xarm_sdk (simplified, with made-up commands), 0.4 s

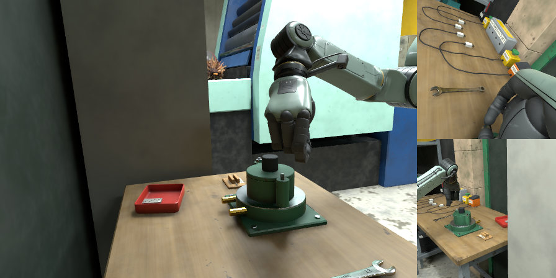R 651 164 948, -9 6 -99, 57 82 0, 1, tips 23 41 128, 24 68 131, 8 54 75, -14 51 67. Camera 896 643 1110, -14 -97 -21, -99 15 -5
arm.set_servo_cartesian([651.0, 163.7, 948.0, -180.0, -6.4, 145.3])
arm.set_gripper_position(8)
arm.move_thumb(22.7, 41.2, 127.8)
arm.move_index(24.4, 68.4, 130.5)
arm.move_middle(8.4, 54.5, 75.3)
arm.move_ring(-13.5, 51.2, 67.1)

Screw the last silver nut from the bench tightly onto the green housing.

arm.set_servo_cartesian([690.7, 156.3, 940.5, -179.8, -5.8, 142.4])
arm.set_gripper_position(3)
arm.move_thumb(23.4, 46.9, 125.6)
arm.move_index(25.4, 63.5, 127.8)
arm.move_middle(8.4, 54.5, 75.2)
arm.move_ring(-13.5, 51.2, 67.0)
